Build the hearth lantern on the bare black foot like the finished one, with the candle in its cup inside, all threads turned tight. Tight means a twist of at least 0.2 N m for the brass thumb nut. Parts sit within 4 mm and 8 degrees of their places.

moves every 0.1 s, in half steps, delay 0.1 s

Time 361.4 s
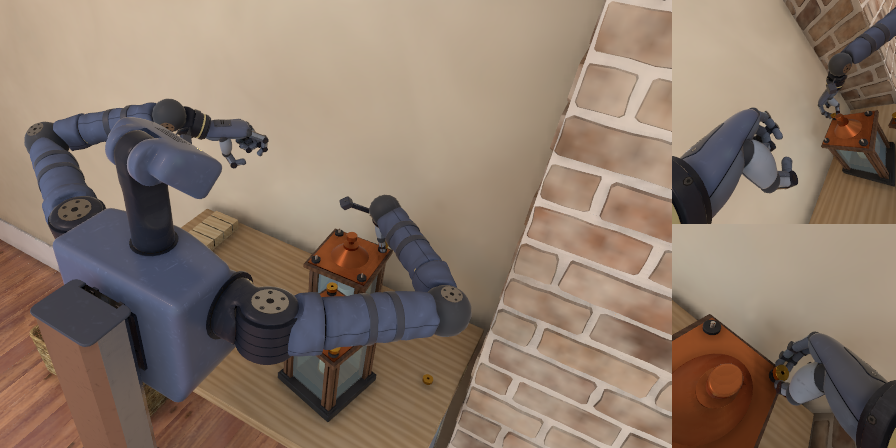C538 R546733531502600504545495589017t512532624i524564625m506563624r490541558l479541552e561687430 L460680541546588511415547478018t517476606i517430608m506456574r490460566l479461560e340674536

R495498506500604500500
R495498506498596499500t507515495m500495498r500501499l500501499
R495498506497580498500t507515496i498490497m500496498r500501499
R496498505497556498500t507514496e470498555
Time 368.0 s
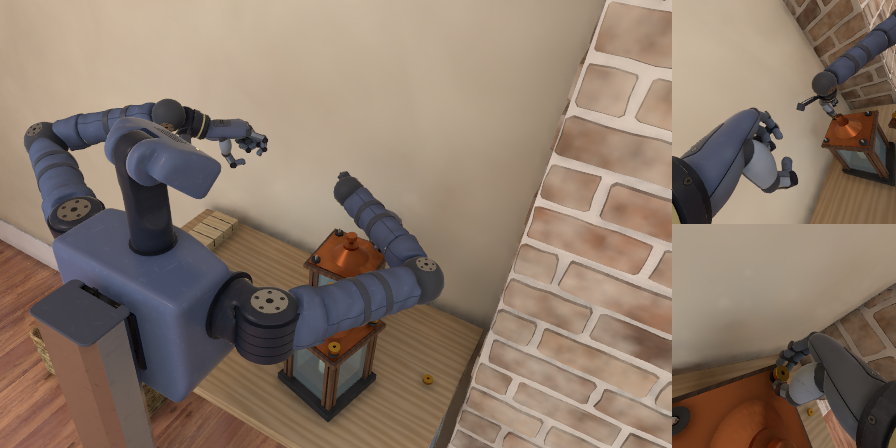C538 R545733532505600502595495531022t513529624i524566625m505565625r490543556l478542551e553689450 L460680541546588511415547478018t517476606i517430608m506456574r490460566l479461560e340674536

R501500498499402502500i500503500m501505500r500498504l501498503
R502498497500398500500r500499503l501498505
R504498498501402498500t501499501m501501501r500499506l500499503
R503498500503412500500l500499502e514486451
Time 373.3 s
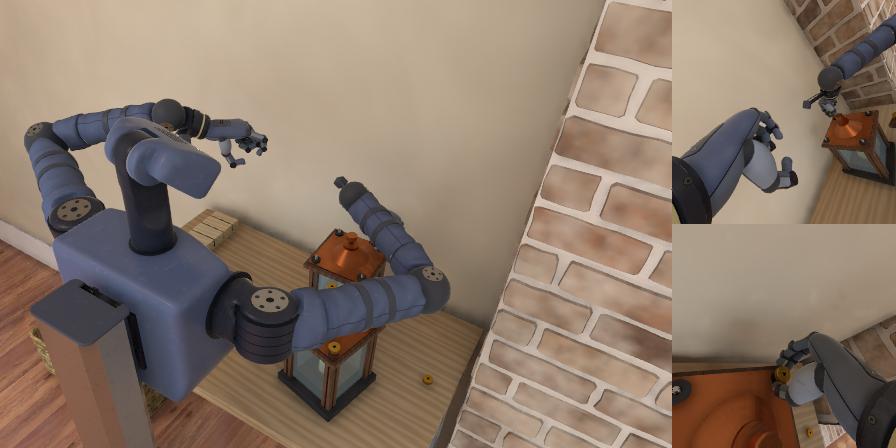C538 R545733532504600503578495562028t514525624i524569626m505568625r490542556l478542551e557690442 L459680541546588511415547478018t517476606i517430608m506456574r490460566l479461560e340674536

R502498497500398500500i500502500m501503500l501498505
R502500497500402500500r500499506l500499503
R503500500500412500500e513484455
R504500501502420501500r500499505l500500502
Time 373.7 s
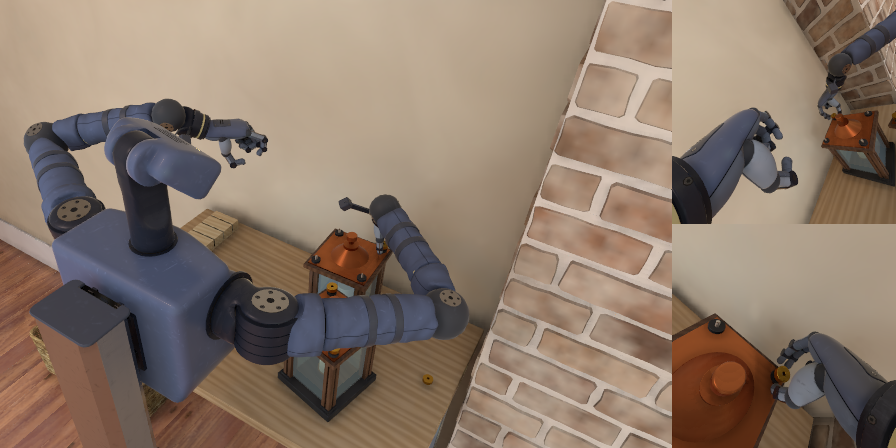C538 R545733532501600504518495598033t515523624i524571626m506571625r490541563l478540556e562688428 L460680541546588511415547478018t517476606i517430608m506456574r490460566l479461560e340674536

R506498502502424501500r500500502
R504500501500424500500r500500502
R503500502500422500500l501500502
R502500501500416500500
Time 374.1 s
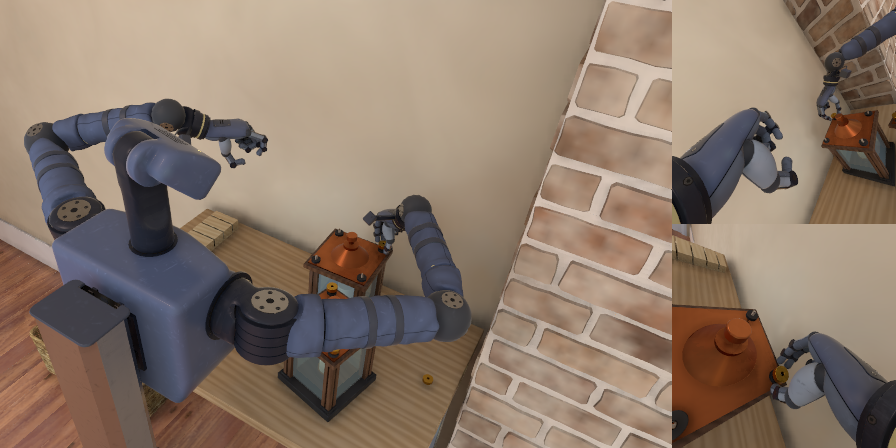C538 R546732532499600505468495595033t515523624i524571626m506571625r490541565l478540557e562689428 L460680541546588511415547478018t517476606i517430608m506456574r490460566l479461560e340674536

R502500501500410500500
R500500503500404500500l500500501
R500500503500402500500
R499498502501414498500
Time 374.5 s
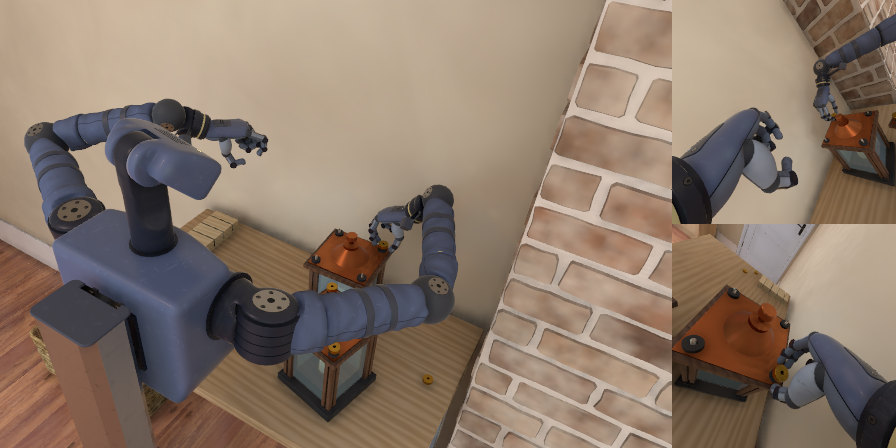C538 R546733532495600502411494545033t515523624i524571626m506571625r490541566l478539559e554692448 L460680541546588511415547478018t517476606i517430608m506456574r490460566l479461560e340674536

R499500502500434497500
R500498500498462499500
hold
hold
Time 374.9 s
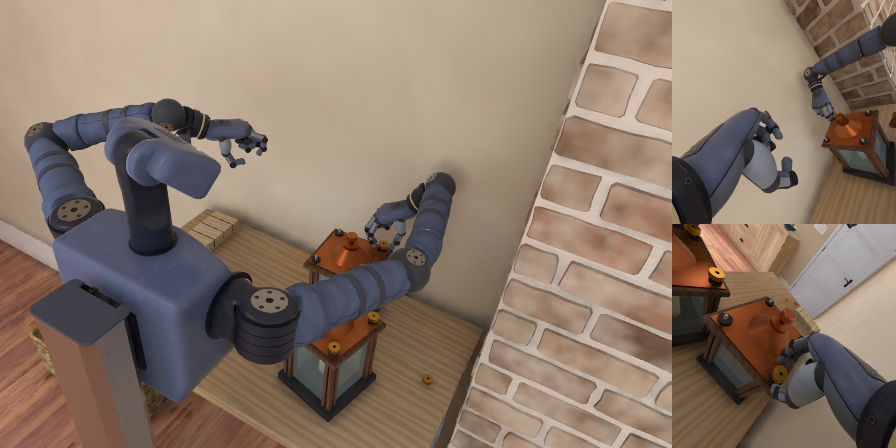C538 R546732532494600501401494515033t515523624i524571626m506571625r490541566l478539559e547690459 L459680541546588511415547478018t517476606i517430608m506456574r490460566l479461560e340674536

hold
hold
hold
Rt500504500i500494500m500495500
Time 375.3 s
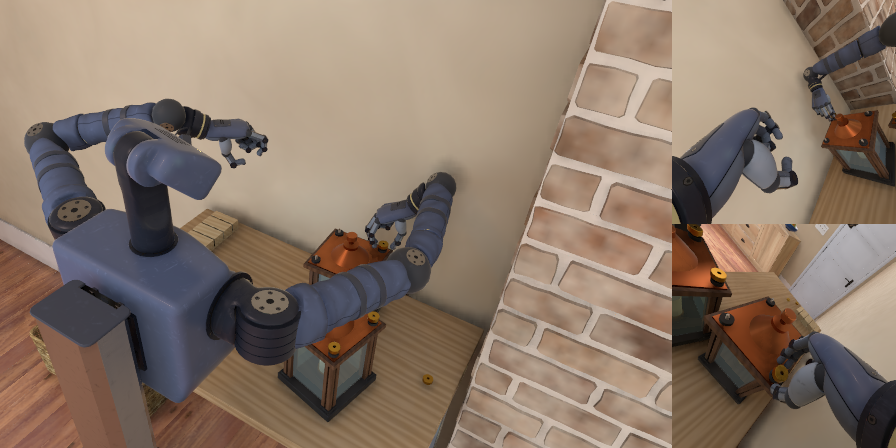C538 R546733532494600501401494516033t515523624i524571626m506571625r490541566l478539559e547690459 L460680541546588511415547478018t517476606i517430608m506456574r490460566l479461560e340674536

R500500500501502498500
Rt500504500i500494500m500495500
R501500498500506500500t500504500i500496500m500495500
R500500500500526500500i500499500
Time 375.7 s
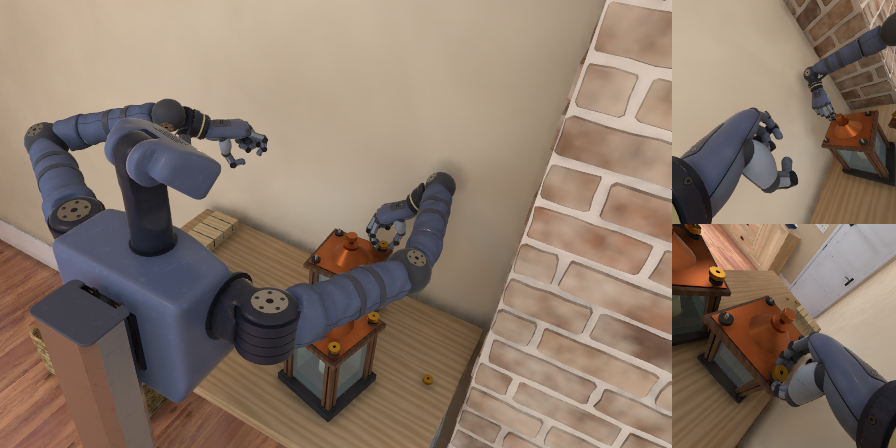C538 R546733532495600501402495518023t515527624i524565626m506565625r490541566l478539559e548690458 L460680541546588511415547478018t517476606i517430608m506456574r490460566l479461560e340674536

R500500500500550500500t500504500m500499500e539508437
R500500497500574500500t501514496i499491497m500494497r500500499l501500499
R499502494502592501500t503527490i498483494m499488494r500500497l501500497
R498500496502596501500t505529488i497482494m499487494
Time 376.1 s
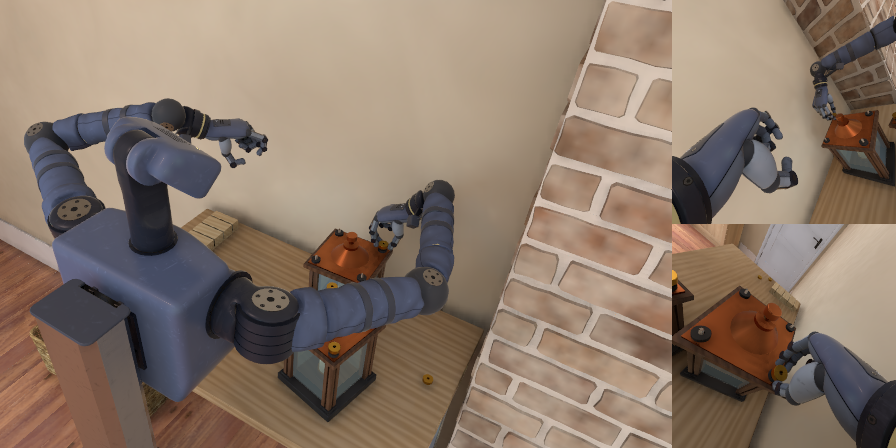C538 R546733532497600502418496557018t513530624i524564625m506562624r490541566l479539559e555691447 L460680541546588511415547478018t517476606i517430608m506456574r490460566l479461560e340674536

R497498498502592501500t506523491i497485495m499490495r500500497
R496498499502586501500t508522492i497485495m500489496r500500497l501500498e520476443
R496498499502580501500t508520494i498486496m500491497l501501498
R493498500502576501500t508518494i498487496m500492497r500500497l500501498e505492479
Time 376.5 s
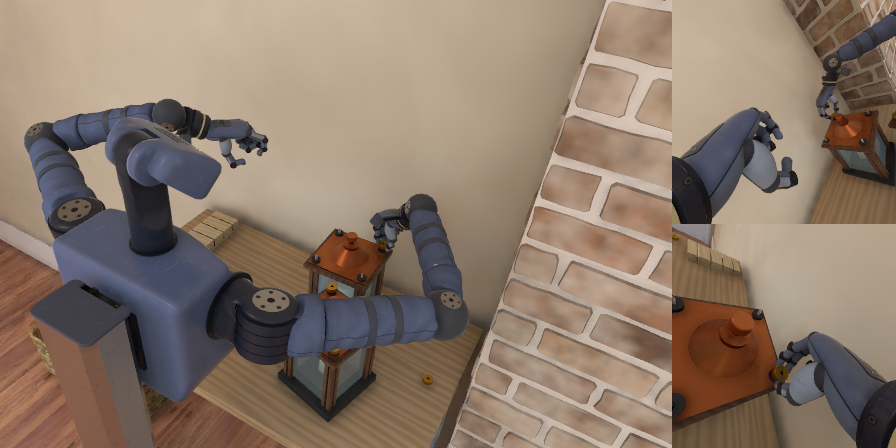C538 R546733532499600504472496596016t512531623i524563625m506561624r490540562l479540556e561690430 L460681541546588511415547478018t517476606i517430608m506456574r490460566l479461560e340674536

R493500500500578500500t508515496i498490497m499494498r500500497l500500498
R493500500500582500500t508511497i498492497m500496498l500500498
R492500501498586499500t508508498i498493498m500497499r500501497l500501498
R490500503498594499500t507507498i498493498m500498499l500501498
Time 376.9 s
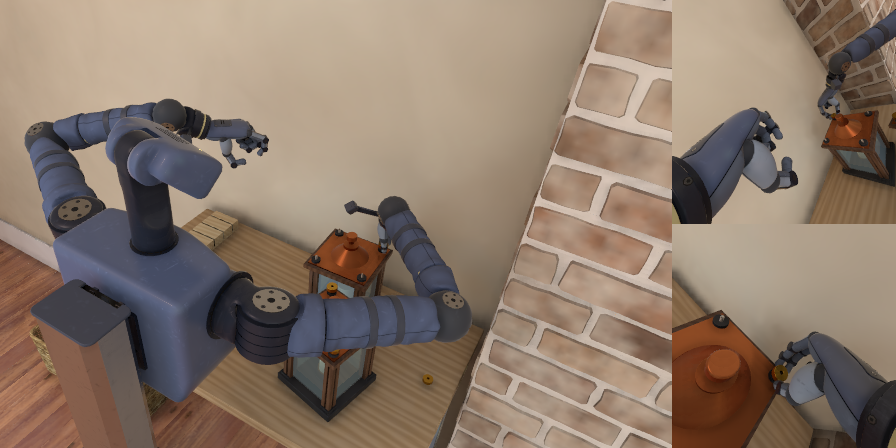C538 R546733532501600504539495592017t513530624i524564626m506562625r490540558l479541553e561689430 L460680541546588511415547478018t517476606i517430608m506456574r490460566l479461560e340674536

R492500504498602499500t506509498i498491498m500497499
R494500505500604497500t506512497i498490497m500495498r500501499l500501499e466500589
R494498505500594497500t506515496i498489497m500494498e461496590
R494498505498578499500t506515496m500495498r500501499
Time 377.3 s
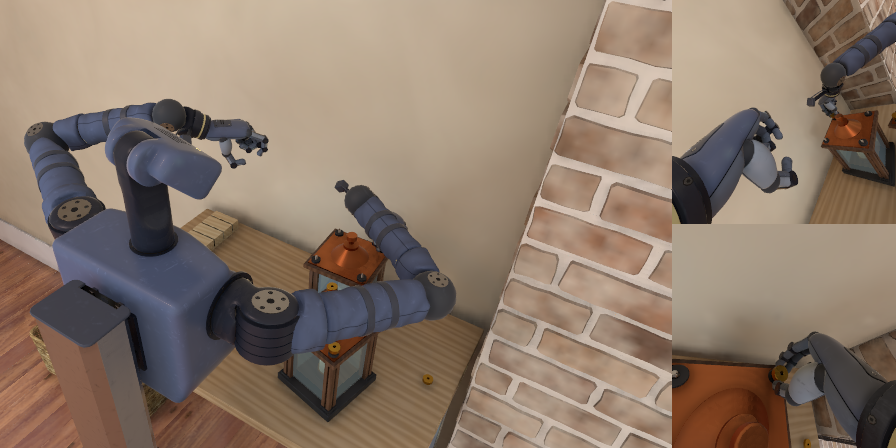C538 R546733531504600503587495549018t514530624i523563626m506561625r490542557l478542551e557689442 L460680541546588511415547478018t517476606i517430608m506456574r490460566l479461560e340674536

R494498505498552499500t506514496i499490497r499501499
R495498506498524499500
Rt506512497i499490497m500496498
Rr500501500
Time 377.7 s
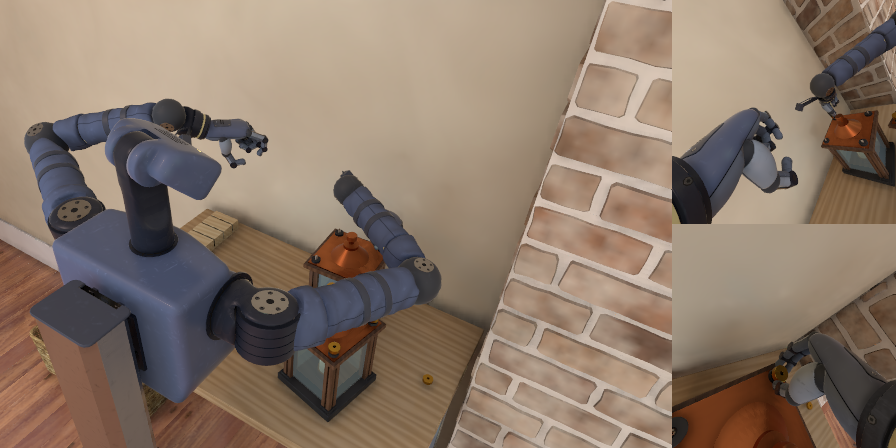C538 R546733531505600501598495519018t514530624i524564626m506561625r489542556l478542551e551690453 L460680541546588511415547479018t517476606i517430608m506456574r490460566l479461560e340674536

Ri498491497
Rt503506499i499495499m500498500
R495498506500498500500t500501500i501500500m500500501r500499500
R496498505500484500500t500499500i500502500m500501500
R496500505500462500500t501497500i500503500m500503500
R498500503500436500500t501496500i500503500m500503499
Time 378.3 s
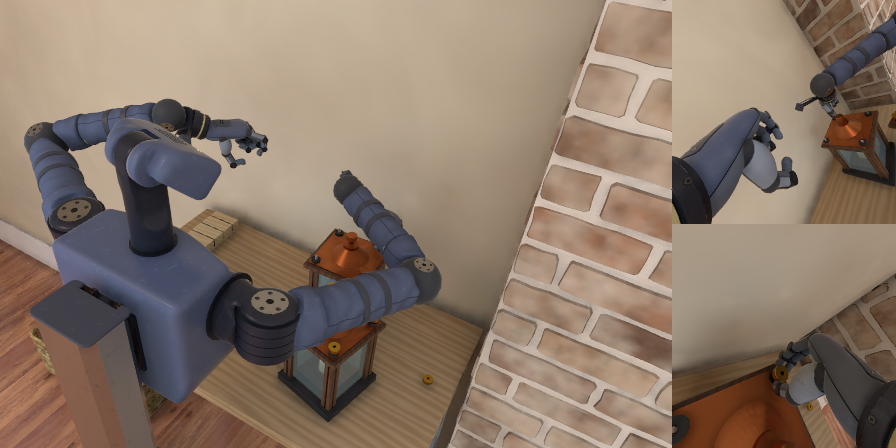C538 R546733532505600501597495524020t513529624i524565626m506563626r490542556l478542551e552690452 L460680541546588511415547478018t517476606i517430608m506456574r490460566l479461560e340674536

R500500500500412500500t501494500i500506500m500506500r500499502l500499501e537494423
R500498497500400500500t501496500m500506499r500497503l501498505
R501498496500398500500i500503499m500505500r500499506l500499503
R502500497500404500500m500502500l501499506e520492435
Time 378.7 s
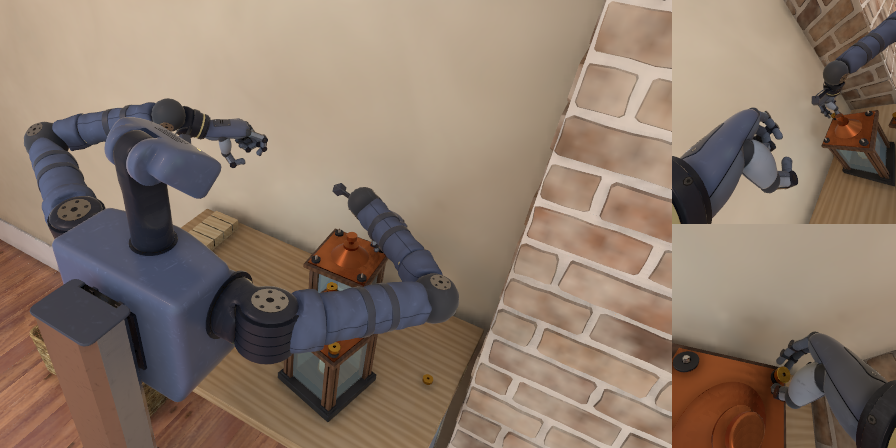C538 R545733532503600504559495581033t515523624i524571626m506570625r490540559l478540554e560689433 L459680541546588511415547478018t517476606i517430608m506456574r490460566l479461560e340674536

R504500501500412500500r500500503l501499504e513484455
R504500501502418501500m500499500r500500502
R504498501502422501500r500500502l500500502
R504500501500424500500r500500502l500500501
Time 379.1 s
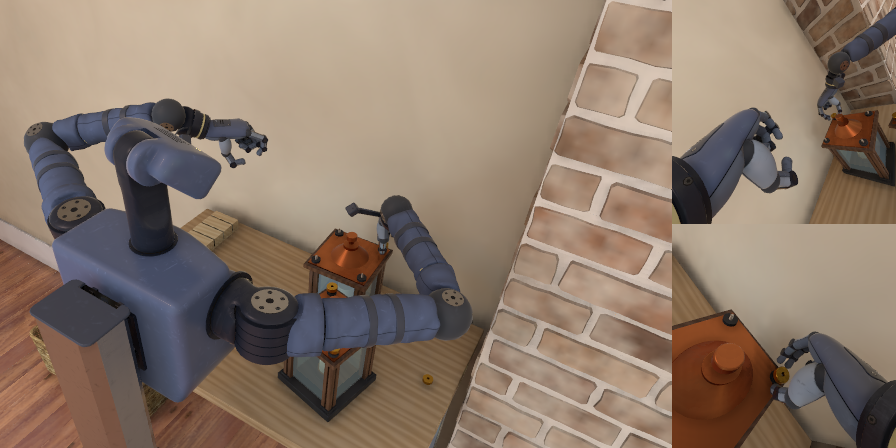C538 R545733532501600505505495600034t515523624i524571625m506571625r490540563l479539558e562687427 L460680541546588511415547478018t517476606i517430608m506456574r490460566l479461560e340674536

R503500502500424500500r500500502l500500501
R502502501500418500500r500500502
R502500501500412500500
R500500503500404500500
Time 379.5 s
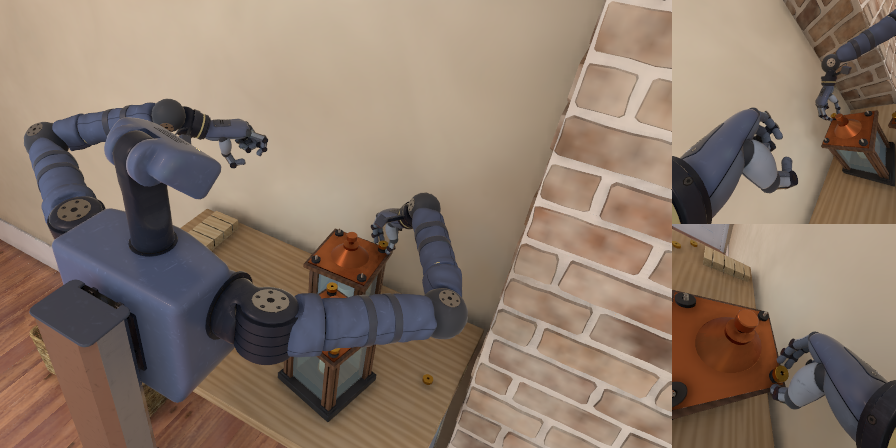C538 R546733532497600504442495581033t515523624i524571625m506571625r490540566l479539559e559692436 L460680541546588511415547478018t517476606i517430608m506456574r490460566l479461560e340674536

R499500502500400500500
R499498502500412500500
R499498502501432498500
R500498500500460497500
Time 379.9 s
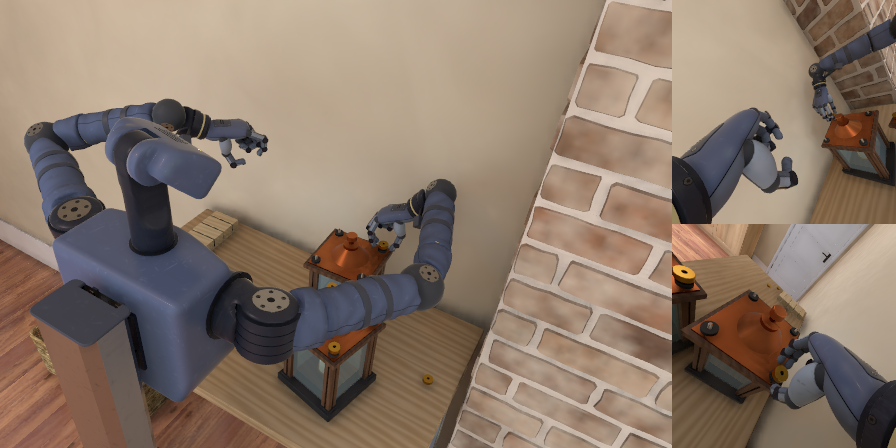C538 R546733532494600502404494527033t515523624i524571625m506571625r490540566l479539559e549690456 L460680541546588511415547478018t517476606i517430608m506456574r490460566l479461560e340674536

hold
R501500498498498499500
hold
hold
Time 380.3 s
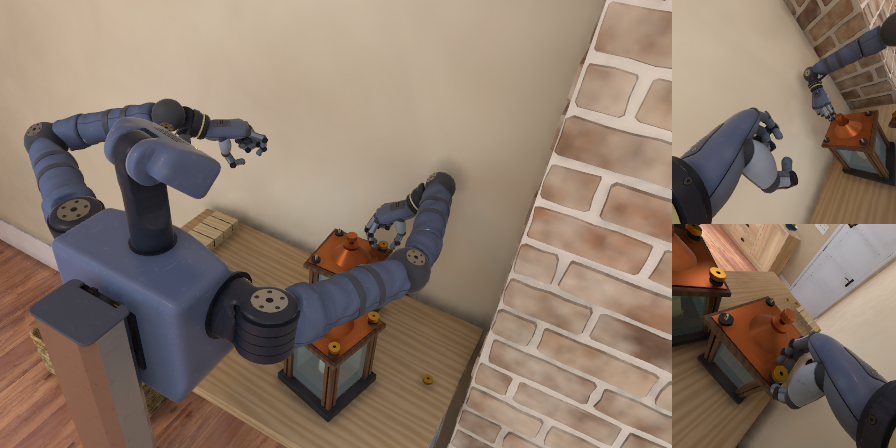C538 R546733532495600501401495516033t515523624i524571625m506571625r490540566l479539559e547690459 L459680541546588511415547478018t517476606i517430608m506456574r490460566l479461560e340674536

Rt500503500i500498500m500497500
R500500500500502500500t500504500i500496500m500496500
Rt500504500m500496500
R501500498500506500500t500504500i500496500m500496500
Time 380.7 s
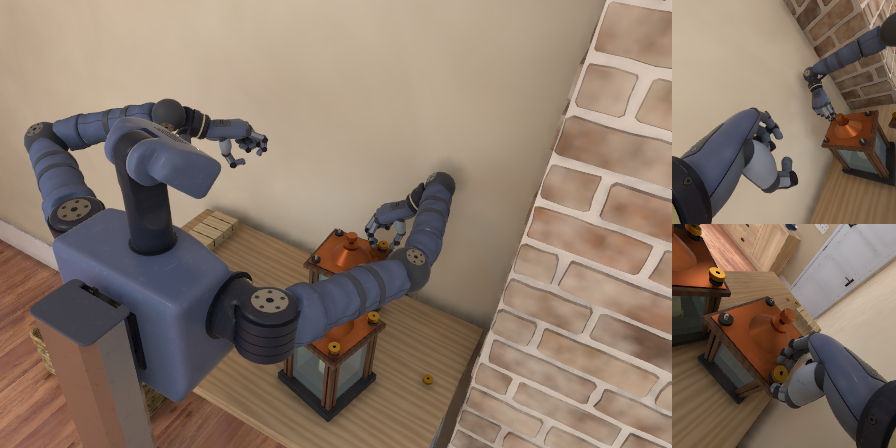C538 R546733532495600501401495516028t515526624i524569625m506568625r490540566l479539559e547690459 L459680541546588511415547478018t517476606i517430608m506456574r490460566l479461560e340674536

R501500498500526500500t500503500i500496500m500496500
R500500500501550498500t500503500i500496500m500496500e542508434
R500500497501574498500t500499500i499500500m501500500
R499500494502592501500t502516495i498494498m500494497r500500498l500500499
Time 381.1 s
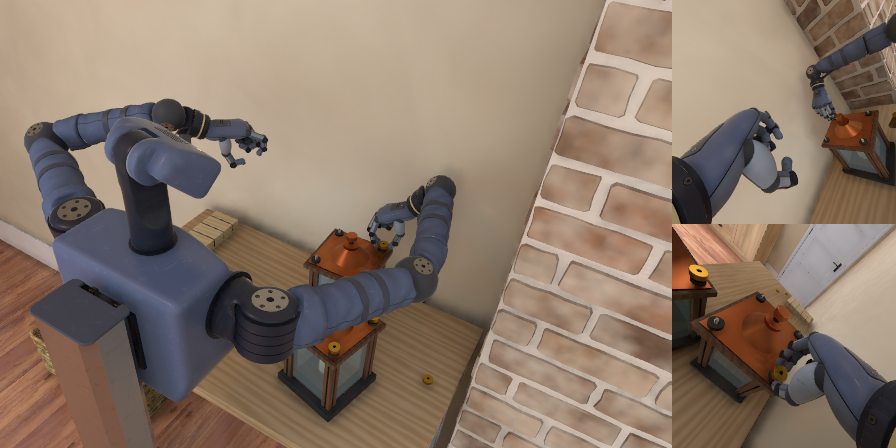C538 R546733533496600502409496542021t515528624i524565625m506563625r490540566l479539559e555691447 L460681542546588511415547478018t517476606i517430608m506456574r490460566l479461560e340674536

R498500496502596501500t504531488i498487495m499488494r500500497l500500497
R497498498502592501500t505537483i498482494m499483492l501500497
R496498499502586501500t506534484r500500497e520478440
R494498501502580501500i497481494m500483493r500500497l501501498
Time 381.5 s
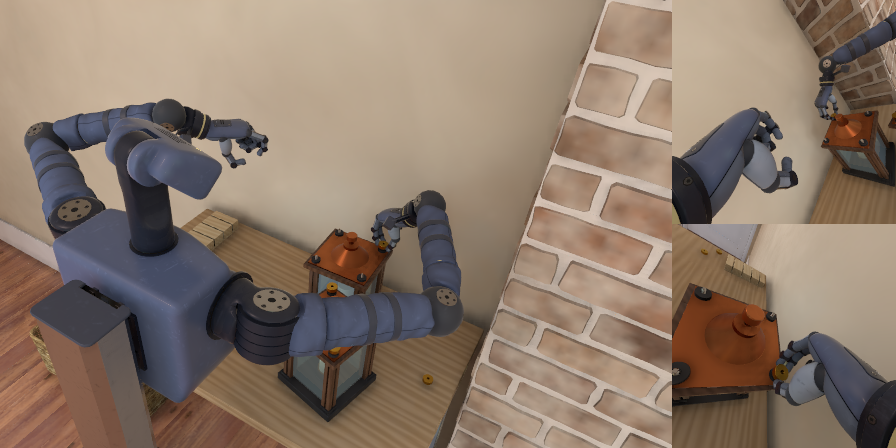C538 R546733532498600504450496587017t514532623i524564625m506563624r490540563l479539557e560692432 L460680541546588511415547478018t517476606i517430608m506456574r490460566l479461560e340674536

R492498501502578501500t506531487i497483494m499484493l501500498
R492498501502578501500t506527489i497485495m499486494r500500497l500500498e500500500
R493498502500580500500t506522492i498489496m499489495l500500498
R493500502500588500500t506517495i498491498m499492497r500501497l500500498
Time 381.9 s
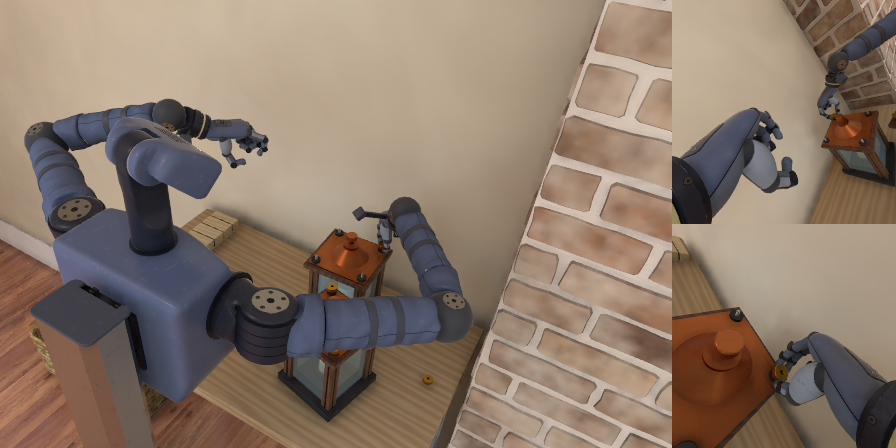C538 R546733532500600505507495600016t513532623i524563625m506562625r490540561l479540555e562688427 L460680541546588511415547478018t517476606i517430608m506456574r490460566l479461560e340674536

R492500504501596498500t505514496i498493498m499494498l500501498
R494500505500602497500t504511497i498494498m499495498r500501498l500501498e476498577
R494500505498604499500t504510497i499495498r500501498e466498589
R495498506498594499500t504512497i499494498l500501499e461504586
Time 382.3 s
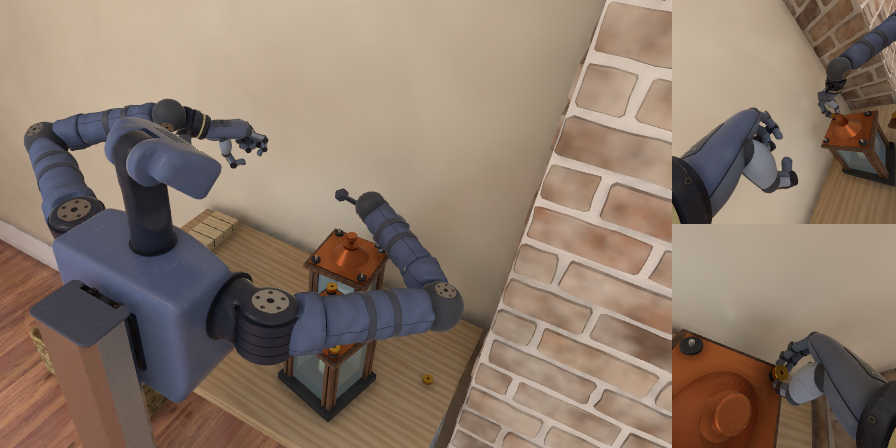C538 R546733531503600503577495564018t514530624i523564625m506563625r490541557l478541552e557689442 L460680541546588511415547478018t517476606i517430608m506456574r490460566l479461560e340674536

R495498506498578499500t505517495i499491497m500492497r499501499e461504576
R496498505500552497500t505522493i499489497m500490496r499502499
R496498505500524497500t505523492
Rt505524491i498487496m500489495
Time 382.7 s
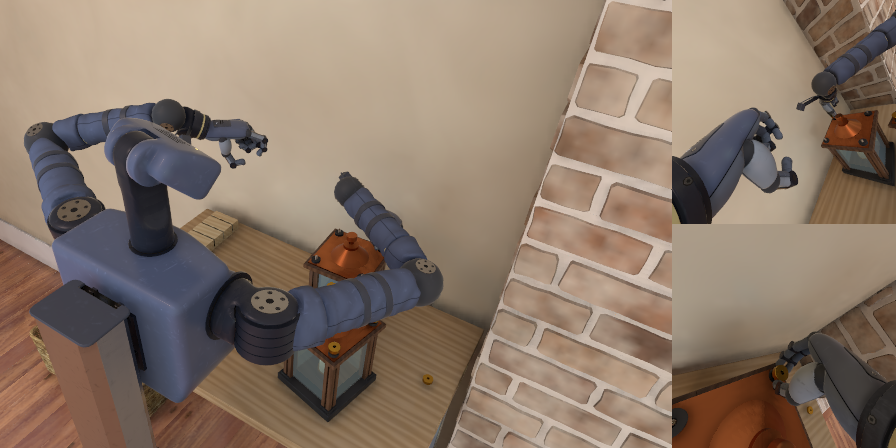C538 R546733531505600501597495522018t514531624i524564625m505562625r490542556l478542551e552690452 L460680541546588511415547478018t517476606i517430608m506456574r490460566l479461560e340674536

Rt506522492i498488496
R498498506500500500500t506521493m500490496
Rt503511497i499494498m500495498
R498498506500498500500t499500500i501500500m500500501
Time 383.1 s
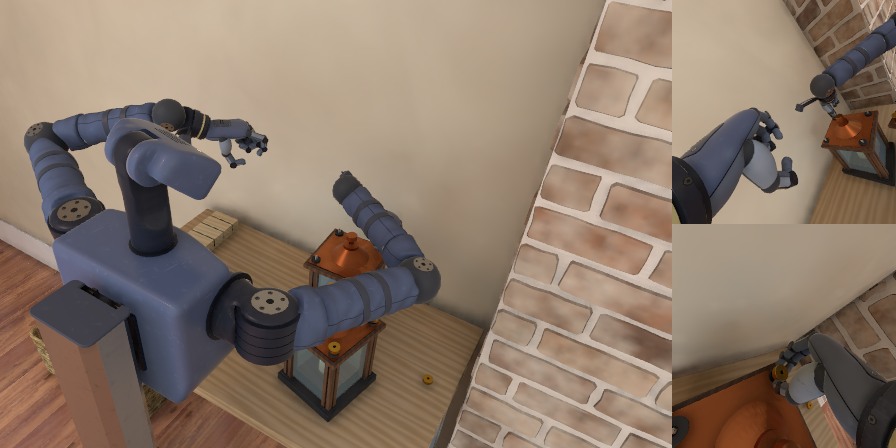C538 R545733531505600501598495519017t514531624i524564625m506562625r490543556l478542551e551690453 L460680541546588511415547478018t517476606i517430608m506456574r490460566l479461560e340674536

R498498506500484500500t500499500i500502500m500502500
R499498504500462500500t500498500i500503500m500503500
R499500502500436500500t501497500i500504500m500503499
R501500498500414500500t501495500i500504500m500505500r500499502l500499501e538492421
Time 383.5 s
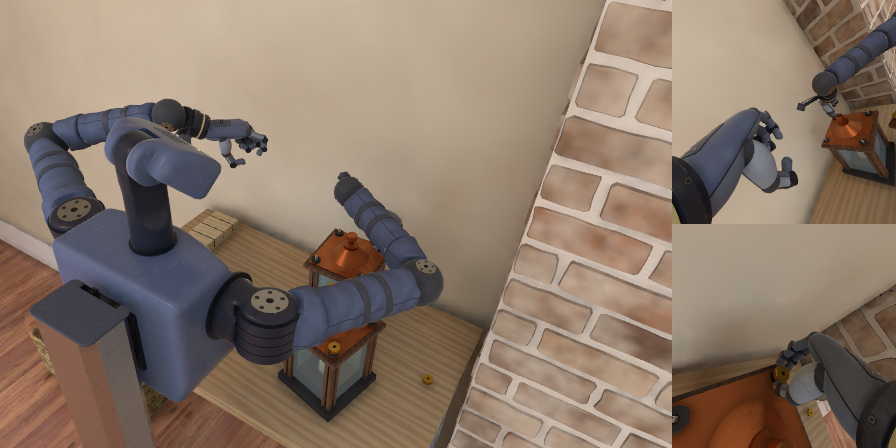C538 R545733532505600502594495532022t513529624i524566625m506565625r490543556l478542551e553690450 L459680541546588511415547478018t517476606i517430608m506456574r490460566l479461560e340674536

R502500497500402500500t501495500i500503500m501505500r501497503l500500503
R502498497500398500500r500499505l500499503
R501500498500402500500t501498500r500499503l501498506
R503500500502412501500r500501505e513484455
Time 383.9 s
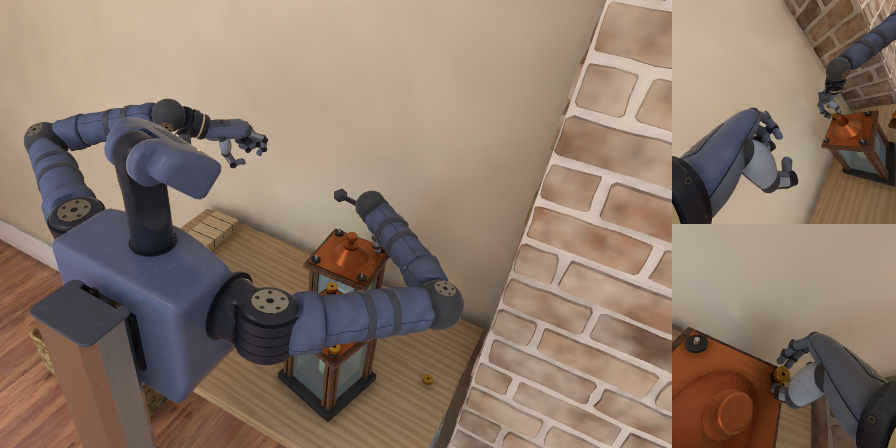C538 R545733532503600504543495590032t514523624i524570625m506571625r490541560l478541554e561689430 L460680541546588511415547478018t517476606i517430608m506456574r490460566l479461560e340674536

R503500500502420501500r500499505l500500503
R504498501502422501500l500500502
R503500500499424502500r500500502
R503500500500422500500r500500501
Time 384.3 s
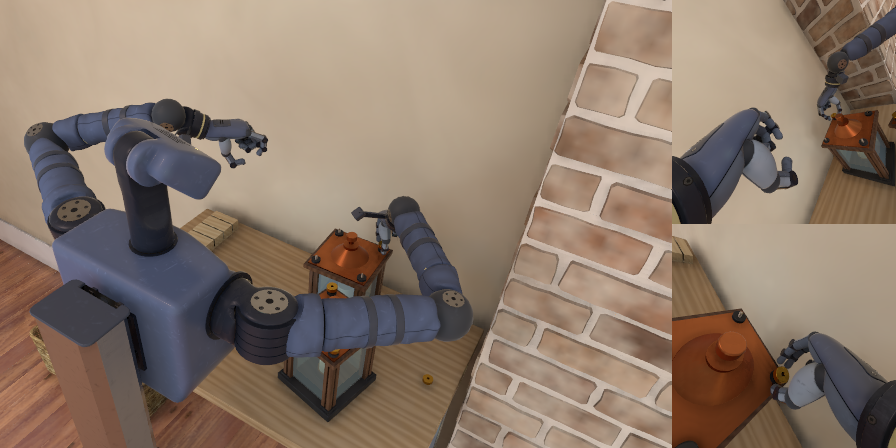C538 R546733532499600505484495599033t515523624i524570625m506571625r490540565l478540558e562688428 L459680541546588511415547478018t517476606i517430608m506456574r490460566l479461560e340674536

R503500502500416500500r500500501l501500501
R502502501500412500500
R500500503500406500500
R500500503500402500500
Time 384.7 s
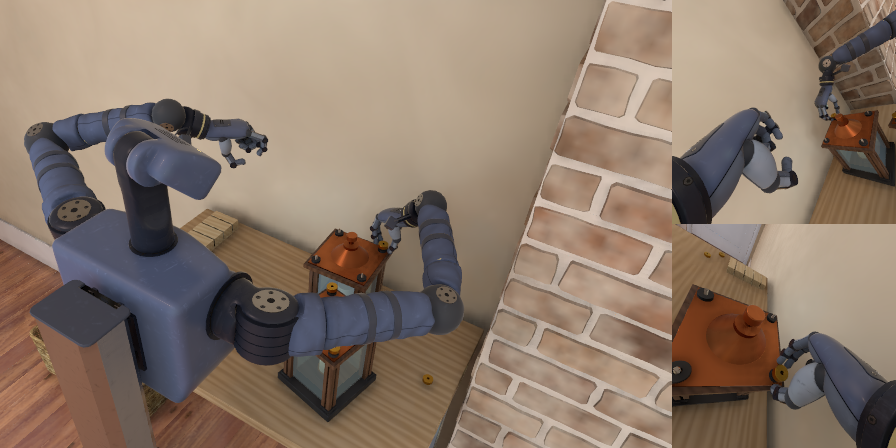C538 R546733532496600503428495570033t515523624i524570625m506571625r490540566l479539560e557692441 L460680541546588511415547478018t517476606i517430608m506456574r490460566l479461560e340674536

R498498503501412498500
R497500500501430498500
R498498499498460499500
R501498498498486499500
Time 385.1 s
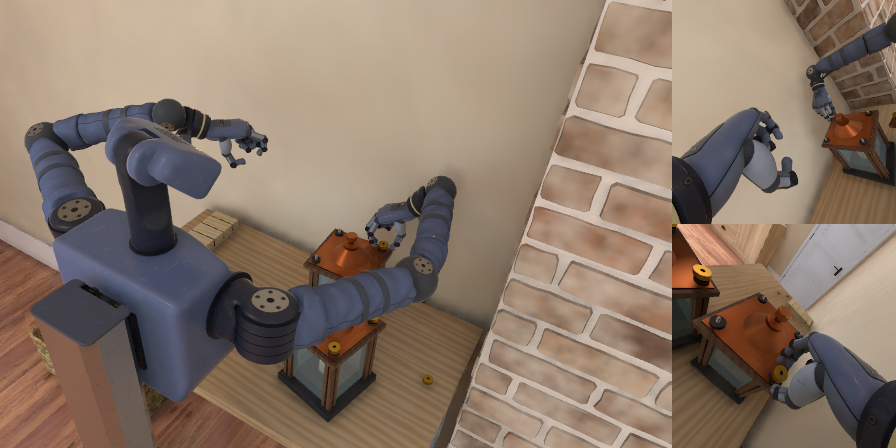C538 R546733532494600502403494522033t515523624i524570625m506571625r490540566l479539560e549690456 L460681542546588511415547478018t517476606i517430608m506456574r490460566l479461560e340674536

hold
hold
hold
hold
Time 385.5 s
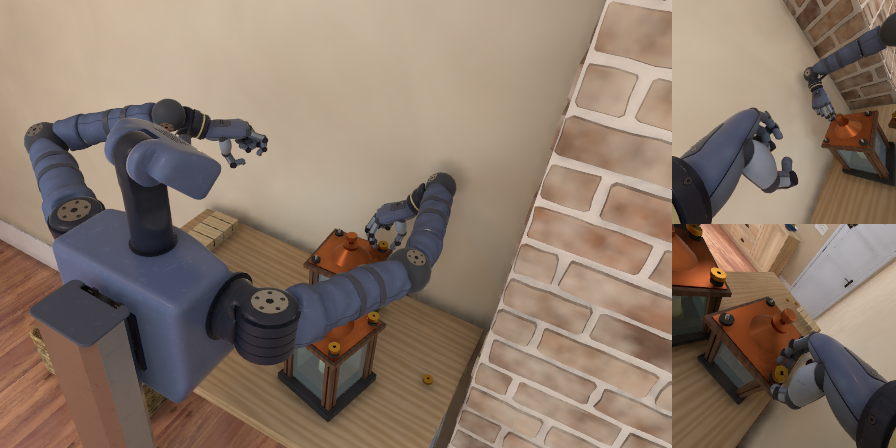C538 R546733532494600501401494516033t515523624i524570625m506571625r490540566l479539560e547690459 L460680541546588511415547478018t517476606i517430608m506456574r490460566l479461560e340674536

Rt500504500i500495500m500495500
R500500500
R501500498500502500500t500504500i500495500m500495500
R500500500500508500500t500503500i500495500m500495500
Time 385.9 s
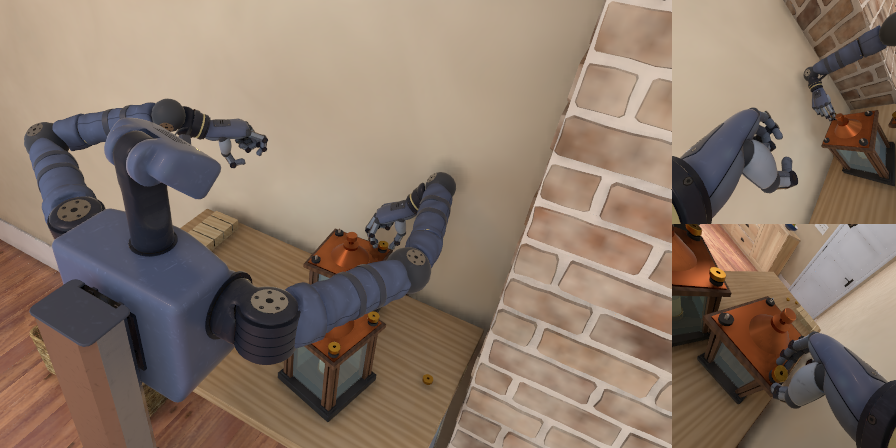C538 R546733532495600501401494516027t515525624i524567625m506568625r490540566l479539560e547690459 L459680541546588511415547478018t517476606i517430608m506456574r490460566l479461560e340674536

R500500500500526500500t500503500i500499500m500496500
R501502498500548500500t500503500e538512436
R501502496500574500500t501506499i499495499m500497499
R501500496500592500500t503521493i498487496m499490495r500500497l500500498
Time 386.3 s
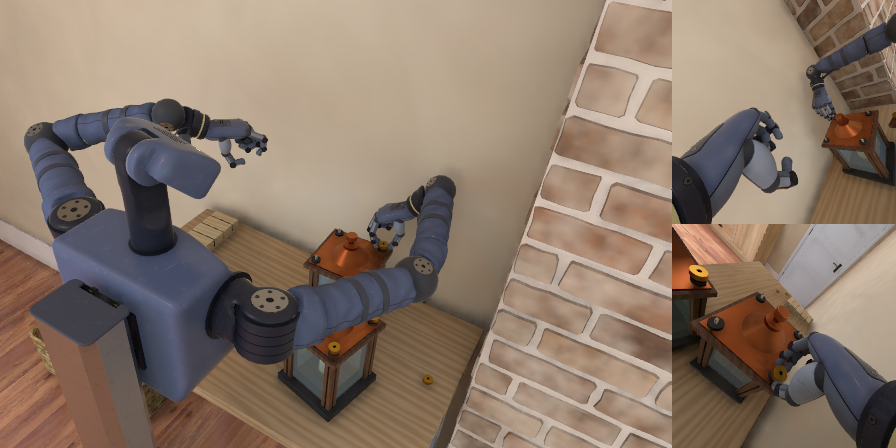C538 R546733532496600502409495541021t514528624i524565626m506563625r490540566l479539560e555692447 L459680542546588511415547478018t517476606i517430608m506456574r490460566l479461560e340674536

R498498496502596501500t505533486i497481493m499484492e540496405
R497498498502592501500t505529488i497483494m499485493r500500497l501500497
R494498498502586501500t505527489r500500497
R494498498503580500500t505524491i498484495m499488495r500500497l501501498
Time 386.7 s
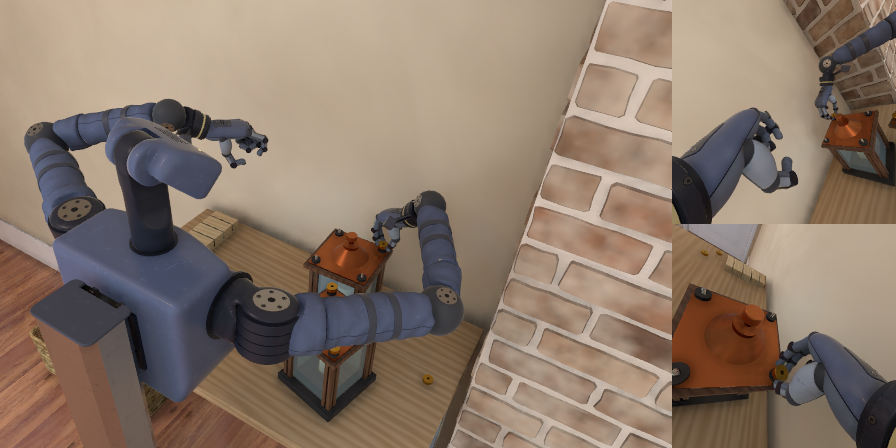C538 R546733532498600504457496590016t513531623i523564625m506561624r490540563l479539557e561690430 L460680541546588511415547478018t517476606i517430608m506456574r490460566l479461560e340674536

R494498498503578500500t505521493i499486496m500490496r500500497l500500498
R494498501500578500500t505518494i499488497m500492497r500500497l500500498
R494498501500578500500t505514496i498490497m500493497l500500498
R492498501500584500500t505509498i498493498m500495499r500501497l500501498
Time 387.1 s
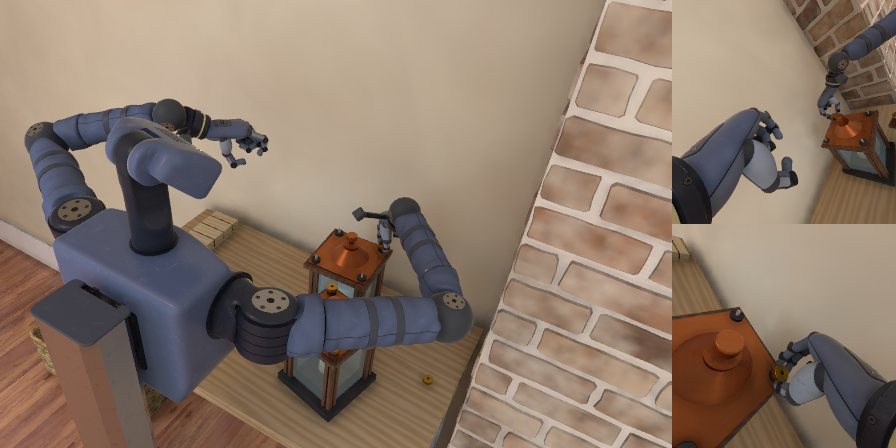C538 R546733532501600505514495599017t513531624i524563626m506562625r490540560l479540554e562688428 L460680541546588511415547478018t517476606i517430608m506456574r490460566l479461560e340674536

R493498502500594500500t504507499i499494498m500496499l500501498
R493498502500600500500t504506499m500497499l500501498
R493498502498604499500i499495498r500501499
R494498505498596499500t504506499l500501499
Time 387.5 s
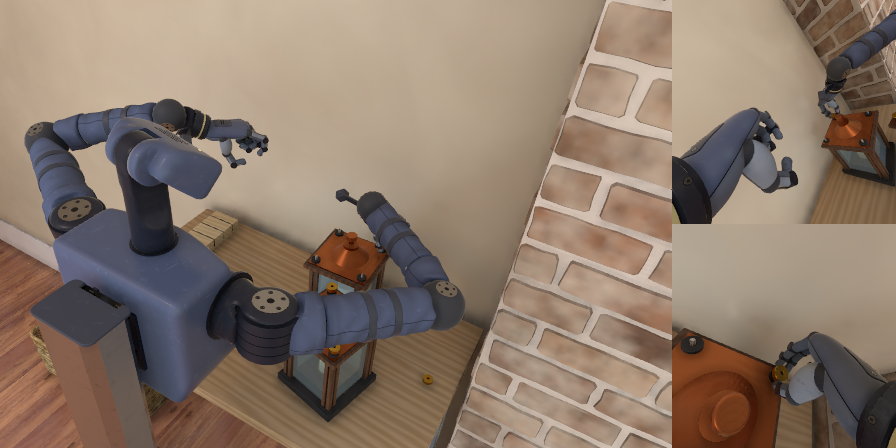C538 R546733532503600504568495573018t513529624i524563626m506562625r490541557l478541552e559689437 L460680541546588511415547478018t517476606i517430608m506456574r490460566l479461560e340674536

R494498505500580497500t504506498r499502499e463502574
R495498504500556497500t505509497i499493498m500496498e471498553
R495498504498526499500t505511497i499492498m500495498
R496498505498508499500t505515496i499490497m500493497
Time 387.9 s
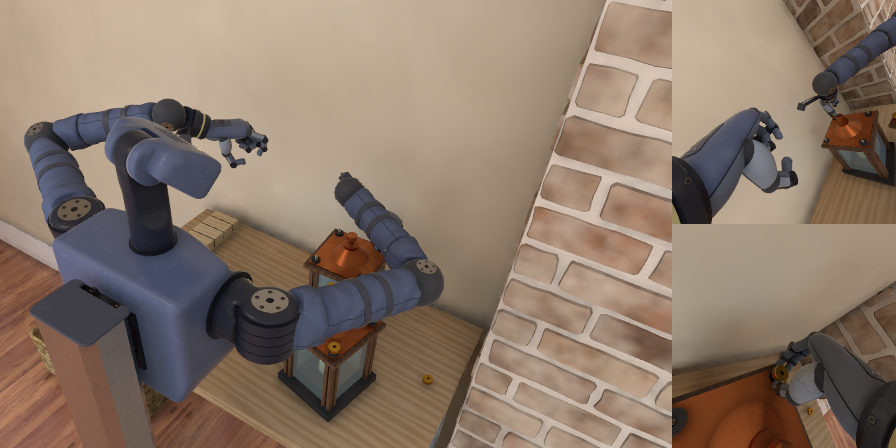C538 R546733532505600502597495523019t514529624i523564625m506562625r490543556l478542551e552690452 L460680541546588511415547478018t517476606i517430608m506456574r490460566l479461560e340674536

Rt505519494i498488496m500491496
hold
Rt503510497i499493498m500495498
R496496505500498500500t500501500i500499500m500499500
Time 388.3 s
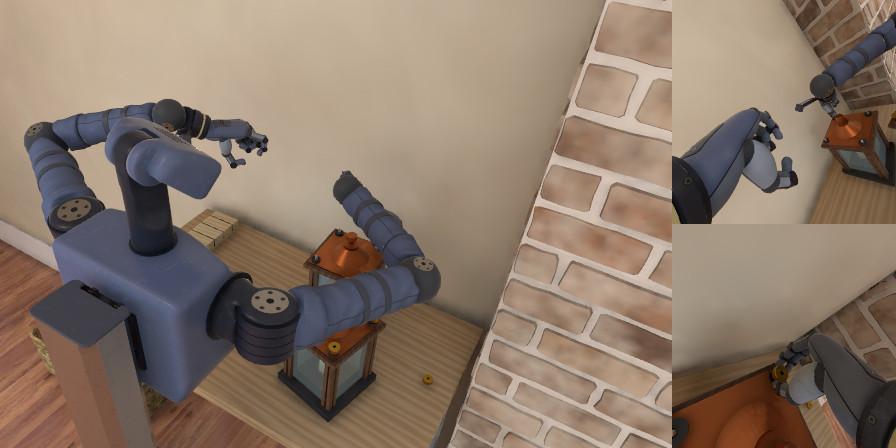C538 R546733531505600501598495519017t514530624i523563625m506562625r490543556l478542551e551690453 L460680541546588511415547478018t517476606i517430608m506456574r490460566l479461560e340674536

R496496505500486500500t500498500i500502500m500502500
R498498503500464500500t500497500i500503500m500503500
R496498502500438500500t501496500i500504500m500504500
R498500499500416500500t501495500i500505500m500506500r500499502l500499501e536490427
